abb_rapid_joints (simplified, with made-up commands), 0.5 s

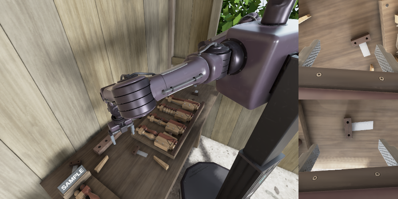R joints 96 26 -128 80 -55 12 -69, 539 -177 931, 0 1 -100, 58 -81 -1, 110. L joints 86 102 -113 101 -64 -4 -84, 281 541 931, 0 0 -100, 15 -99 0, 101. Torso joints 848. Base. Camera -259 608 1546, 74 -32 -59, -43 -90 -6
T_ROB_R: MoveAbsJ [96.5,25.5,-128.1,80.0,-55.2,11.6,-69.3], v10, fine, tool0;
T_ROB_R: g_MoveTo 110.0;
T_ROB_L: MoveAbsJ [85.8,102.4,-112.6,100.8,-63.6,-3.9,-84.1], v10, fine, tool0;
T_ROB_L: g_MoveTo 101.4;
Set_torso [847.6];
Set_base [0.0,0.0,0.0];

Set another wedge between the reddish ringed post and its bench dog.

T_ROB_R: MoveAbsJ [96.6,25.6,-128.1,80.1,-55.3,11.7,-69.3], v10, fine, tool0;
T_ROB_L: MoveAbsJ [81.3,95.0,-113.2,71.4,-59.7,10.5,-79.2], v300, fine, tool0;
Set_torso [846.2];
Set_base [-0.1,0.0,0.0];
